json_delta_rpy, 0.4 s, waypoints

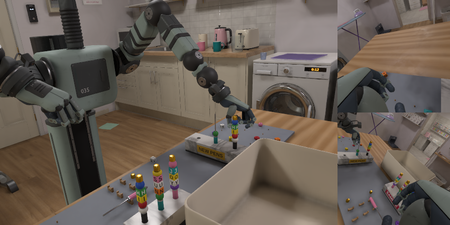R 471 -274 220, -14 32 -94, 91 42 0, 14, tips 14 21 90, 14 57 92, 5 37 62, -8 34 55. L 636 199 72, 27 -32 -91, -67 -74 6, 13, tips 14 -21 90, 14 -58 91, 5 -36 63, -8 -34 55. Base. Camera 1002 -510 410, -66 68 -32, 74 67 -8

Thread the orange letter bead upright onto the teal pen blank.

{"right": {"position": {"x": -0.9, "y": 0.0, "z": 0.8}, "rotation": {"roll": 0.0, "pitch": -0.1, "yaw": 0.0}, "thumb": {"thumb_x": 0.4, "thumb_y": 0.7, "thumb_z": 0.3}, "index": {"index_x": 0.2, "index_y": -0.8, "index_z": -0.9}, "middle": {"middle_x": 0.0, "middle_y": 0.2, "middle_z": 0.6}, "ring": {"ring_x": 0.0, "ring_y": 0.2, "ring_z": -0.4}}, "left": {"position": {"x": 67.6, "y": 103.3, "z": -38.4}, "rotation": {"roll": 2.1, "pitch": -2.5, "yaw": 3.9}, "grip": 0.17, "thumb": {"thumb_x": 0.1, "thumb_y": 0.7, "thumb_z": 0.1}, "index": {"index_x": 0.0, "index_y": -0.4, "index_z": 0.1}, "middle": {"middle_x": 0.0, "middle_y": -0.2, "middle_z": -0.1}, "ring": {"ring_x": 0.0, "ring_y": 0.0, "ring_z": 0.3}}, "base": {"forward": 0.0, "left": 0.1, "turn_left": 0.0}}
